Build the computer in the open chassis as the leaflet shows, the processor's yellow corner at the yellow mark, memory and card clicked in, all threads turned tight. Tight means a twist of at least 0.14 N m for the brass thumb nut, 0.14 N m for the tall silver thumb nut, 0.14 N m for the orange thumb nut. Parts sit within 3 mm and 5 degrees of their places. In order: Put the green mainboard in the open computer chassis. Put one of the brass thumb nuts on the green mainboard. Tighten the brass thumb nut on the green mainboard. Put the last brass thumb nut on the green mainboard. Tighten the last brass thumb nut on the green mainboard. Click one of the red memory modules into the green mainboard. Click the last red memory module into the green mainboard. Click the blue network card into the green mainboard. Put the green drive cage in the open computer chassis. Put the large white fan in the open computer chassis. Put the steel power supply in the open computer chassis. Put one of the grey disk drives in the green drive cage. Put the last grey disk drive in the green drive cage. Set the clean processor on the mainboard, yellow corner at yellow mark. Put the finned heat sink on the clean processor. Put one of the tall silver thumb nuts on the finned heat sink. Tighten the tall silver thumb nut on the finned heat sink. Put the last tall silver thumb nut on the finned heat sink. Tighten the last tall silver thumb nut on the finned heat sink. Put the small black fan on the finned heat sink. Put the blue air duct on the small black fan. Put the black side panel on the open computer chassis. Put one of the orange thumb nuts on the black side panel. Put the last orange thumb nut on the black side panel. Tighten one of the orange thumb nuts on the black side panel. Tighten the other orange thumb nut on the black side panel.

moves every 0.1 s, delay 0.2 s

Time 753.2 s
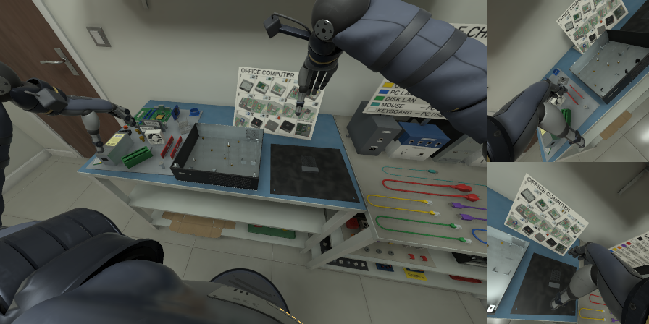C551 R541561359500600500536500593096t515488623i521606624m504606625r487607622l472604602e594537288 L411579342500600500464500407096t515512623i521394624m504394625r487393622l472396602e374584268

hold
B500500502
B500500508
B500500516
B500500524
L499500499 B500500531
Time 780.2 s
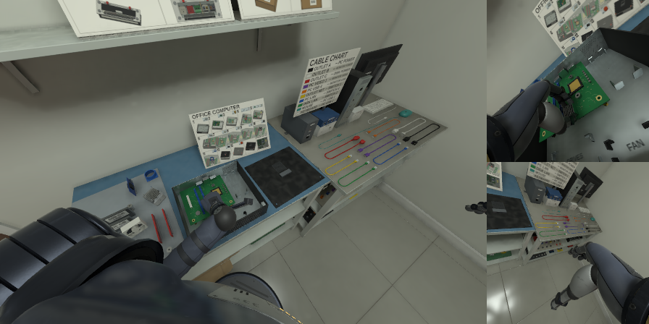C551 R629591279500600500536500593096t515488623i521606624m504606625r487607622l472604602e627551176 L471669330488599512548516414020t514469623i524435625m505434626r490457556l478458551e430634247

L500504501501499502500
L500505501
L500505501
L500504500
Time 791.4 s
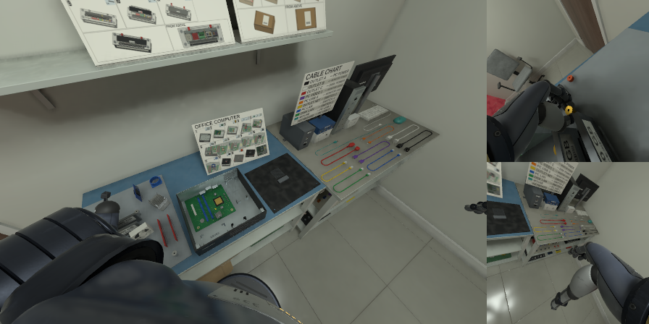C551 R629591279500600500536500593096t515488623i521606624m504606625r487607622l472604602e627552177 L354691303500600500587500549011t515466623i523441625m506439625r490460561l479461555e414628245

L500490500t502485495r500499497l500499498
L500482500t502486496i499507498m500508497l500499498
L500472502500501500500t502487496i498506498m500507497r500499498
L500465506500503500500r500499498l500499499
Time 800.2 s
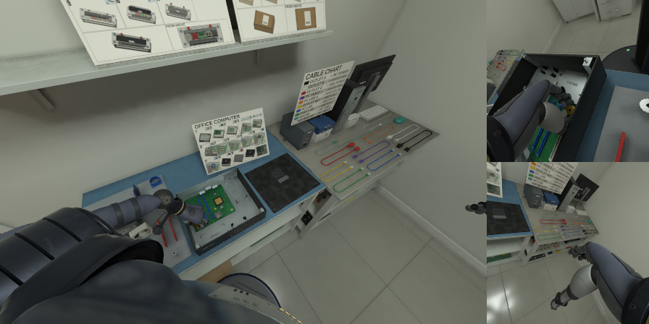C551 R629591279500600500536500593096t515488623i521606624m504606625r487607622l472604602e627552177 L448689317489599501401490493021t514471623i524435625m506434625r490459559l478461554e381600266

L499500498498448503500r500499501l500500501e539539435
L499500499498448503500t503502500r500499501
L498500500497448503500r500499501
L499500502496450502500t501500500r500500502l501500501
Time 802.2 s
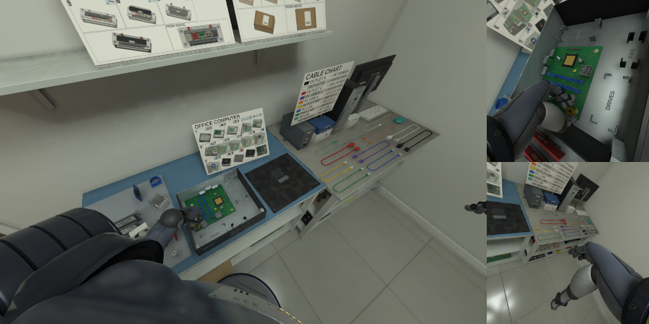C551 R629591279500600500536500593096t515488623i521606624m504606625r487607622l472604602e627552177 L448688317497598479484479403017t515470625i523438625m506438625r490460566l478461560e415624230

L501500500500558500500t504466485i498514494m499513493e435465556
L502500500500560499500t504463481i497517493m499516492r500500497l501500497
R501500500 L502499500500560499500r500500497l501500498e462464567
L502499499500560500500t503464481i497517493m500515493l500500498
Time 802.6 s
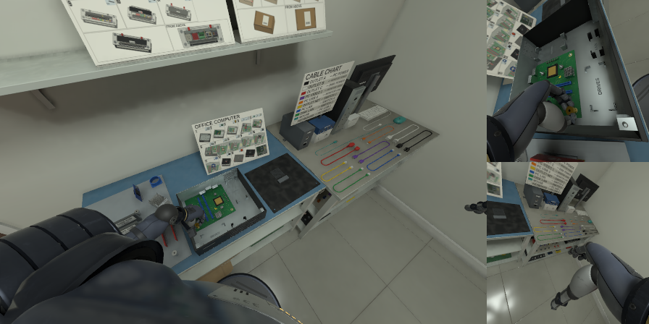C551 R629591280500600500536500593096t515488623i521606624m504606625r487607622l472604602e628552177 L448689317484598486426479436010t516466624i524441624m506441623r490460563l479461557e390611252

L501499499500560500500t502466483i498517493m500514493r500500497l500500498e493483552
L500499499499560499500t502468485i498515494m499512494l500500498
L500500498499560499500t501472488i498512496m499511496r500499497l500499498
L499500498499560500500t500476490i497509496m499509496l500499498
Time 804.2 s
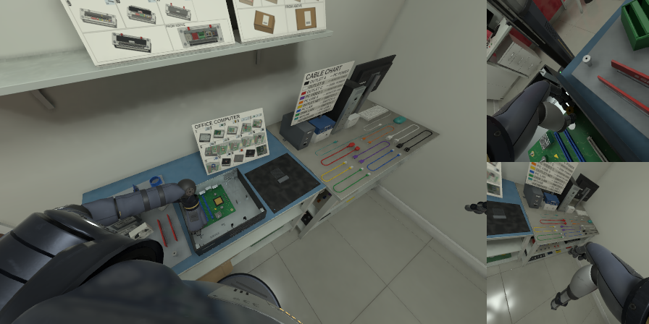C551 R629591279500600500536500593096t515488623i521606624m504606625r487607622l472604602e627552177 L448689316493598519465479591014t515468624i524440625m506439624r490458556l478458551e390604286

L501500502500440500500t500502500
L500500502501440500500t500501500i500501500e487496468
L500500502501441500500t500502500i501500500r500501504l500501501
L501499502501441500500i500499500e499509456
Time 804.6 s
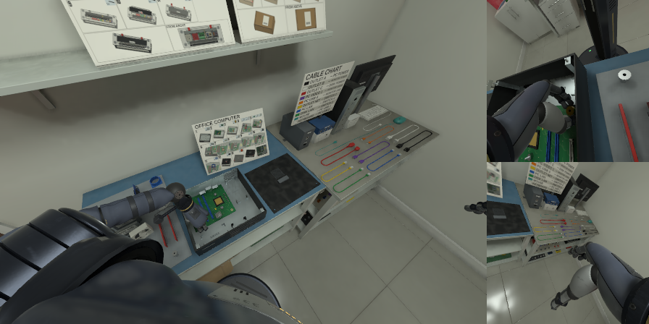C551 R629592279500600500536500593096t515488623i521606624m504606625r487607622l472604602e627552177 L448689317480598507408479534020t515471624i523436624m506436624r490458556l478458551e385603274

L501499502501440500500m500499501r500501504l501503503
L499500502501440500500i500498501r500502503l501501505e526531436
L498500502501440500500m500499501r500502503l501501503
L498500501500440501500m500499500r500500502l500500502
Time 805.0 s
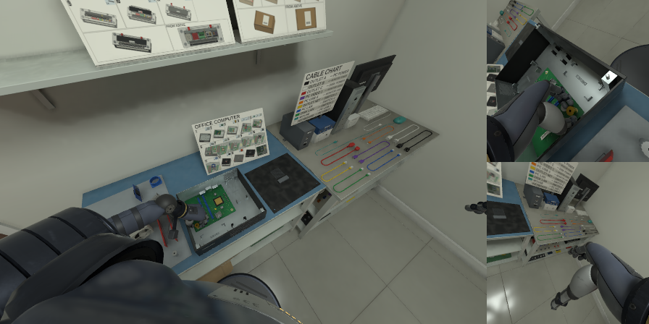C551 R629591279500600500536500593096t515488623i521606624m504606625r487607622l472604602e627552177 L448689317482598489416479450022t515472624i523436624m506435625r490460560l478461553e389610252

L498500501500444501500i500499500r500500502l500500502
L498500500500465502500
L500500500501487502500r500500502
Ll500500502
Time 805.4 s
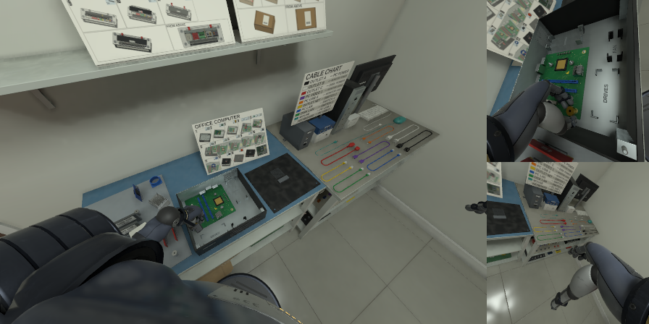C551 R629591280500600500536500593096t515488623i521606624m504606625r487607622l472604602e627552177 L448688317497598479480479404024t515472624i524434625m506434625r490461563l478461557e412623232

L499501501500500500500
Lr500499501
Lr500499501l501500501
Lr500499501
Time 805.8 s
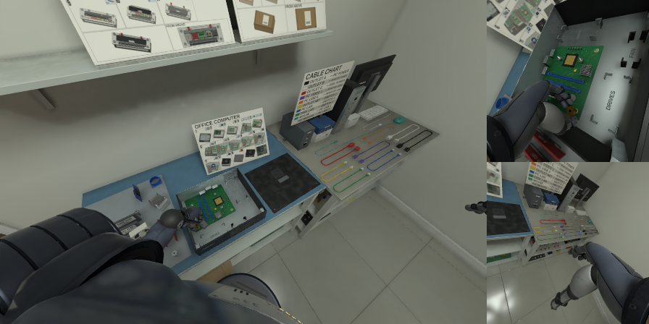C551 R629591279500600500536500593096t515488623i521606624m504606625r487607622l472604602e627552177 L448689317497598480485479403024t515472624i524434625m506434625r490461565l478461559e413623231

hold
Lt500496500i500505500m500504500
L500499500
Li500505500m500504500
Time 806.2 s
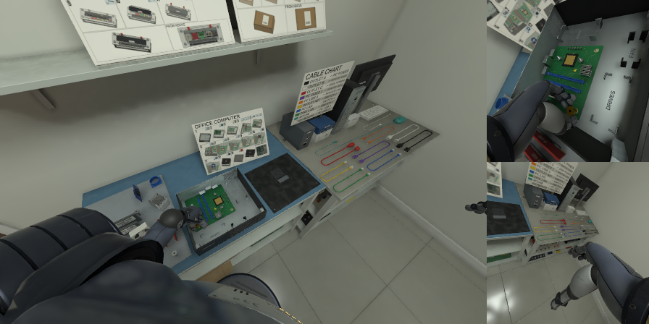C551 R629591279500600500536500593096t515488623i521606624m504606625r487607622l472604602e627552177 L447688317497598480485479403024t515472624i524434625m506434625r490460566l479461560e413623231

Lt500501500i500501500m499500500
Lt501490497i499504498m500504498r500500499l500500499
Lt502479493i498509497m499509496r500500497l500500497
Lt503470488i498514495m499513494
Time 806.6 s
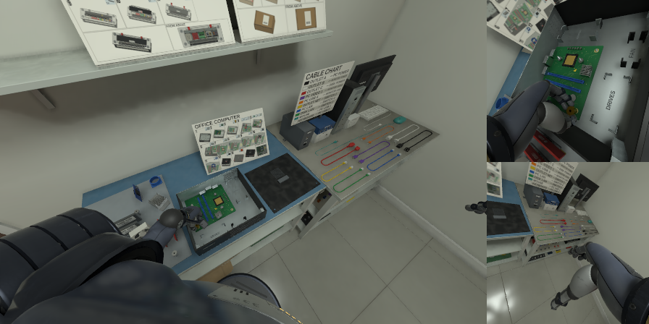C551 R629591279500600500536500593096t515488623i521606624m504606625r487607622l472604602e627552177 L448688317497598480485479403016t515470624i524439625m506438625r490460566l479461560e413623231

Lt504470487i498515494m499512494r500500497l501500497
Lt505468485i498517493m500514494r500500497l501499498
L501501501t506465482i497518492m500515492l501499498
L502501501500514500500m500516492r500500497l500500498
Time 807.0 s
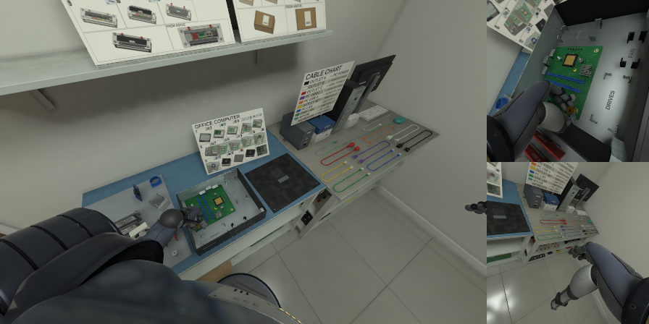C551 R629591279500600500536500593096t515488623i521606624m504606625r487607622l472604602e627552177 L448688317497598480485479403011t514466623i524440625m505441624r490460562l479460556e413623231

L503501501500538500500t506467484i496517493m500514492l500500498
R500500501 L503501501500554500500t505471486i497515494m500513493r500499497l500500498e438468551
L504501499499560499500t505473488i497513495m499512494l500499498
L504501498499560499500t505475490i497512496m499511495r500499498l500499498e456461568
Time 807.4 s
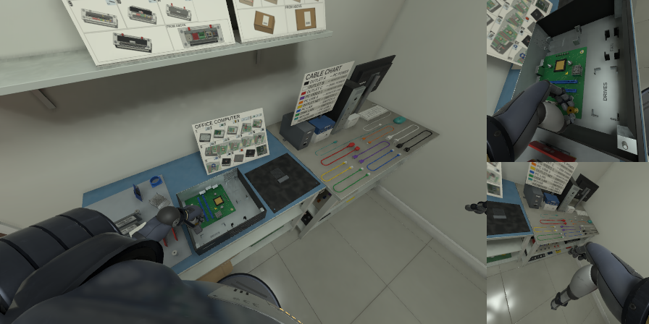C551 R629591280500600500536500593096t515488623i521606624m504606625r487607622l472604602e627552177 L448688317487598484443479421011t514466623i524441624m507441624r490460559l479460553e397616243

L502501498499560500500t505477491i497510496m499509496e474468564
L501501497499560500500r499499499l500499499
L500501497499560499500t504478492i499510496m500507496e500489545
L499501497499560499500t503479492m500507497r500499499
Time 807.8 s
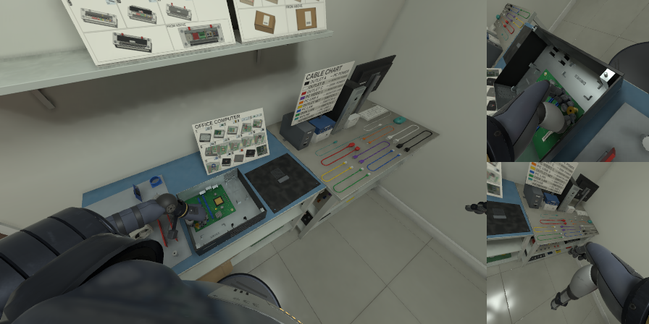C551 R629591279500600500536500593096t515488623i521606624m504606625r487607622l472604602e627552177 L448688317478598500403478496011t516467623i523440625m505442624r490459557l478459551e384602270

L499501497499560499500t502477491i498512496m500508496r500498499
L498501497499560500500t502475490i498513495
L498501498499560500500t502474489i497514495m500510495
R500500500 L498501499499547500500t502473488i497515494
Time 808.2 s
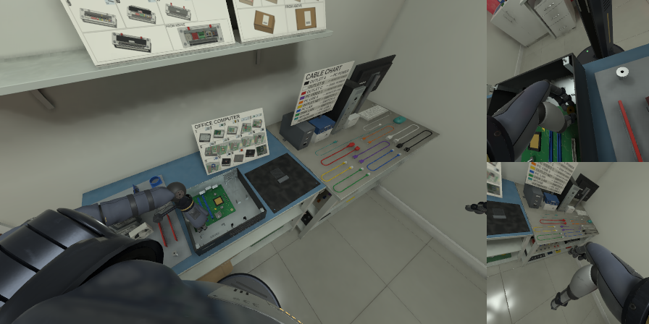C551 R629591279500600500536500593096t515488623i521606624m504606625r487607622l472604602e627552177 L448688317486598516436479574011t517466623i524439625m505442624r490457556l478458551e388603284

L498501499499523500500i497515494
Lt501474489
Lt501473489i498516494m500511494
Lt501474489
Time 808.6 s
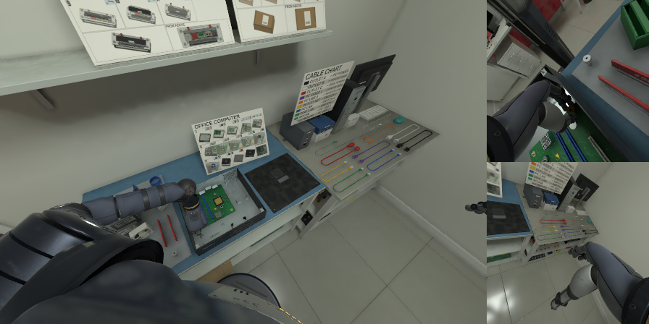C551 R629591279500600500536500593096t515488623i521606624m504606625r487607622l472604602e627552177 L448688317495598520472479594011t516466623i523439625m506441624r490457556l478458551e391604289

Lt501486495i499508497m500506497
Lt501500500i500499500m500501500
L499501500500486501500t501501500i500498500m500499500
L500501500500462501500t500502500i500497500m500497500
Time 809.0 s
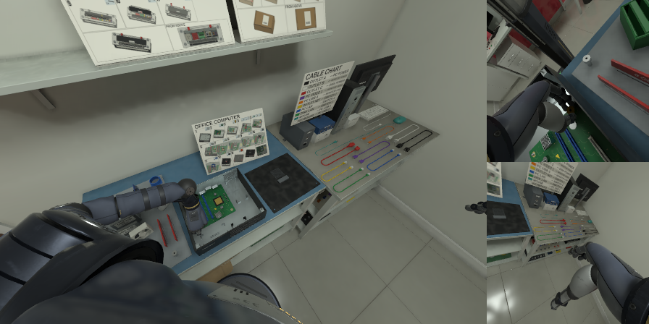C551 R629591279500600500536500593096t515488623i521606624m504606625r487607622l472604602e627552177 L448688317495598520472480594012t516467623i524439625m506441624r490457556l478458551e391604289

L501501501501446500500t501502500i500497500m500496500e486496476
L501501501501440500500
L501500502500439500500
L501499503500439499500t500501500m500499500
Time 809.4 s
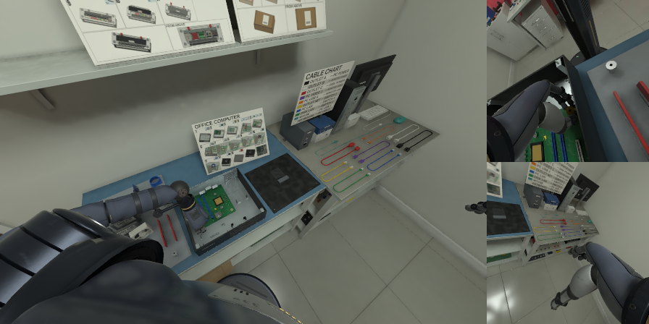C551 R629591279500600500536500593096t515488623i521606624m504606625r487607622l472604602e627552177 L448689316482598512419479555019t516470624i524435625m506437624r490457556l478458551e386602280

L501499503501439499500t499501500m500498500r500501502l500501501e493502461
L501499503501439500500t499502500i500499500r500504503l500500503
L500499502501439500500m501498501r500501505l500501504e516526440
L499499502501439500500r500501503
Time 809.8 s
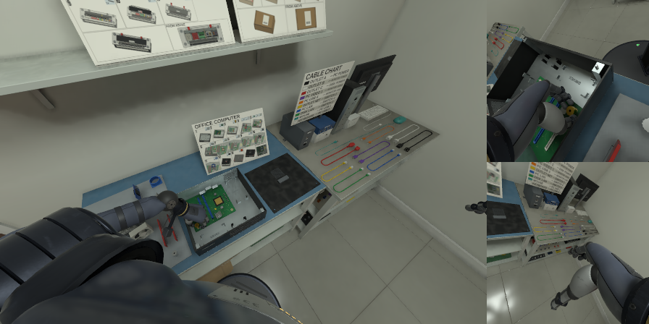C551 R629591279500600500536500593096t515488623i521606624m504606625r487607622l472604602e627552177 L448689317480598493407479471021t516471624i524435625m506435624r490458558l478459552e384603265

L498500501501439500500t499501501r500500502l501503504e551541430
L498500502501439501500m500499500r500500502l501502503
L497500501501452501500r500500502l501501503
L498499501501476501500r500500502
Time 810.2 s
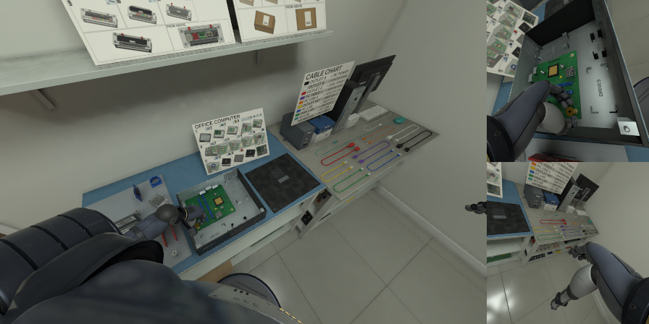C551 R629591279500600500536500593096t515488623i521606624m504606625r487607622l472604602e627552177 L448689317493598480464479409024t515473624i524434625m507434625r490459561l479461557e404620237

L499500501500493501500r500500502l500500502
Lr500500502
Lr500500502
Lt500494499i500504500m500504500r500500502
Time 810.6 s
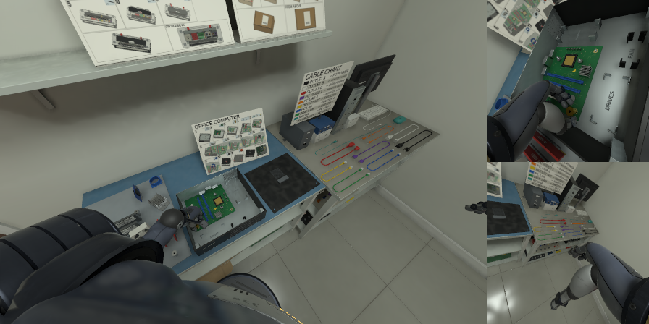C551 R629591279500600500536500593096t515488623i521606624m504606625r487607622l472604602e627552177 L448689317497598479485479403025t515473625i524434625m506434625r490459564l479461559e412623232

L500499499
L500499500t500494500m500504500
Lt500501500i500504500m500504500
L500500501500514500500t501491497i499503499m500503498r500500499l501500499
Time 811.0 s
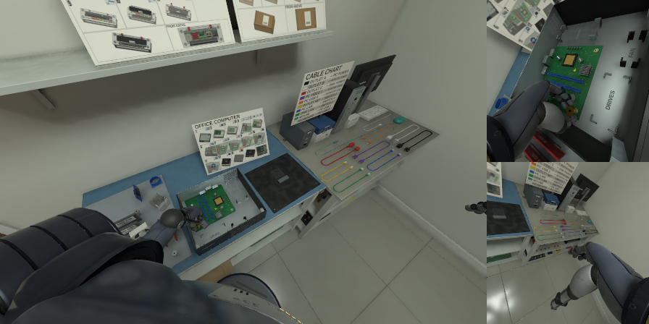C551 R629591279500600500536500593096t515488623i521606624m504606625r487607622l472604602e627552177 L448689317496598479485479403017t515469624i524438625m506437625r490459566l478461560e411623232

L502500501500537500500t503477492i498509497m499509496r500500497l501500498
L502500500500554500500t505465484i497514494m499514493l501500497
L502500500500560499500t505463482i498517493m499514493r500500497
R500500501 L502500500500560499500t503463481i498518493m500515493r500500497l501500497e458459570
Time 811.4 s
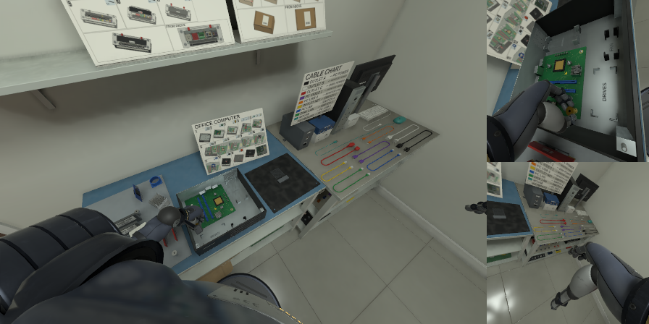C551 R629591280500600500536500593096t515488623i521606624m504606625r487607622l472604602e627552177 L448689317487598483443479421011t516467624i523440624m505441623r490459564l479461558e395615245

L502499499499560499500r500500497e476467564
L502499499499560499500t500466483i496516494m500513494r500500497l500500498
L501500498499560499500t499470486i496513495m499511495r500500497l500500498
L500500498500560499500t497475489i497510496m499508496l500500498e510501533
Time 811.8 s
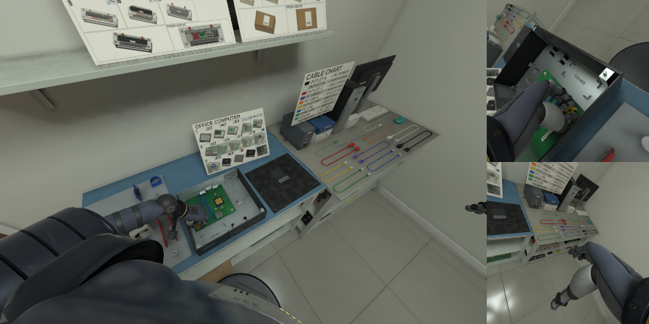C551 R629591279500600500536500593096t515488623i521606624m504606625r487607622l472604602e627552176 L448689317479598499402479496009t518466624i525442624m507442623r490460560l479461555e383601271

L499500498500560499500t496480492i498508497m499505498r500499497l500499498
R499500501 L499500498500560500500t496484494i498506497m500504498
L499500498499561500500t496486495m500504498l500499499
L500500499499547500500i499508497m500506498r499499499l500499499
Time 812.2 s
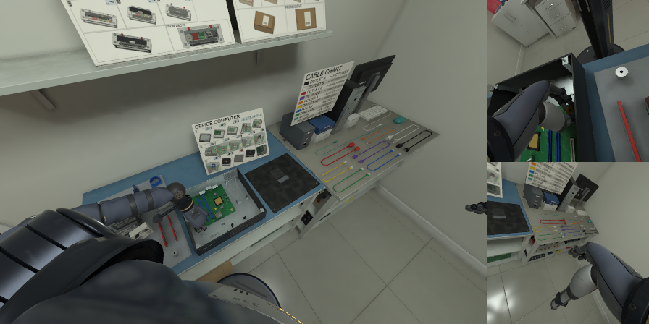C551 R629591279500600500536500593096t515488623i521606624m504606625r487607622l472604602e627552177 L448689317486598516435479573011t516466624i524440625m506441624r490459557l479460552e388602284

L500500500499523501500t498479492i498510496m500509496l500499499
Lt500474489i498513495m500512495r499498499l500499499
L501500499500501500500t500471487i497514495m500513494
Lt501470487i497515495m500514494l500499500
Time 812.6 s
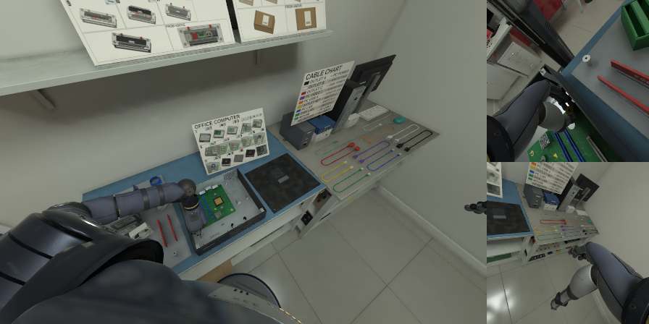C551 R629591280500600500536500593096t515488623i521606624m504606625r487607622l472604602e627552177 L448689317494598520471479594011t515466623i524440624m506440624r490458556l478459551e391603289

Lm499513494
Lt500484494i499507497m499507497
Lt500500499i500500499m499500500l500501500
L501500500500487500500t500501500i500498500m501498500
L502500500500463500500t500502500i500497500m501497500
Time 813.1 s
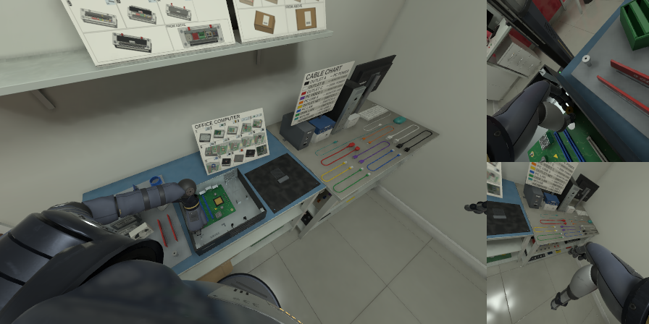C551 R629591280500600500536500593096t515488623i521606624m504606625r487607622l472604602e627552177 L448689316494598520472480594011t515466624i524441624m505441624r490457556l478458551e391603289

L502500501501446500500t500502500i500497500m501496500
L501500502501441500500e484493474
L500500502500440500500
L500500502500440500500t500501500r500501502l501500501
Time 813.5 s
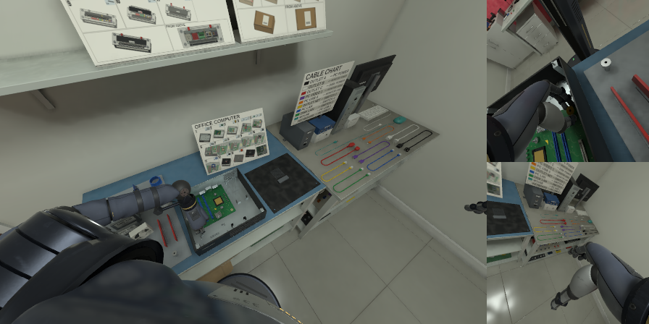C551 R629591280500600500536500593096t515488623i521606624m504606625r487607622l472604602e627552177 L448689317484598513425479562018t515470624i524437624m506437624r489457556l477459551e386601281

L500500502501440500500e492501465
L501500502501441500500t500502501i500498501m500499501r500500504l501502503e500513453
L500500501501441500500t500502500m500498501r500501504l501501505
L499499502501440500500i500498501l500501503e530536432
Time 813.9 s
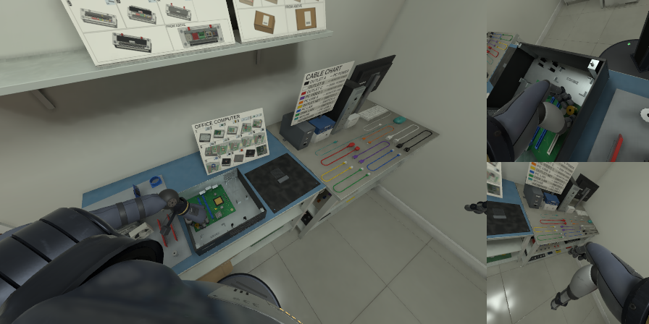C551 R629591279500600500536500593096t515488623i521606624m504606625r487607622l472604602e627552177 L448689317479598495404479480020t515471624i524437624m506436624r490458558l478459552e383602266

L498500502501440501500r500500502l500500502
L497500501500440501500r500500502l500500502
L497500500500453501500
L498500499500477502500r500500502l501500502
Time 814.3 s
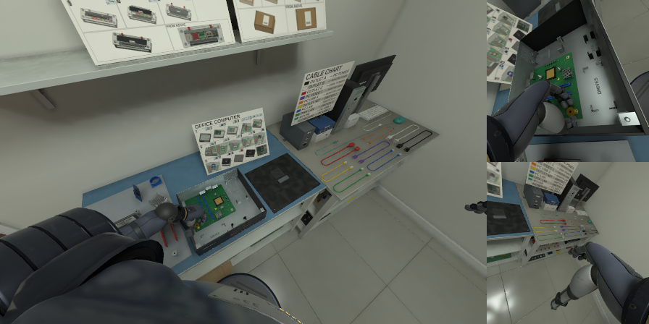C551 R629591280500600500536500593096t515488623i521606624m504606625r487607622l472604602e627552177 L448689317492598481455479413023t515472624i524434625m506434625r490458562l478461556e401618239

Lr500500502l501500502
L499501501i500499500
L499501501500500500500
Lr500501501
